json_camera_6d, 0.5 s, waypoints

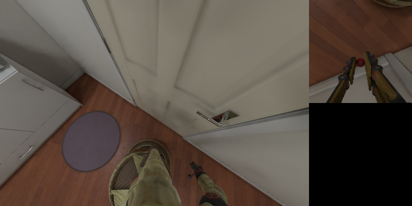R 379 609 1011, 12 25 96, -53 -80 27, 21. Base. Head 123 69. Camera 1483, 0 -36 -93
{"arm": {"position": [0.379, 0.609, 1.011], "rotation": [-0.838, 0.544, -0.037, -0.532, -0.801, 0.273], "gripper": 0.021}, "base": [0.000, 0.000, 0.000], "head": [2.150, 1.199]}

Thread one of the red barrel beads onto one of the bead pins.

{"arm": {"position": [0.365, 0.600, 0.882], "rotation": [-0.970, 0.241, 0.031, -0.220, -0.925, 0.310], "gripper": 0.015}, "base": [0.000, 0.000, 0.000], "head": [2.150, 1.199]}
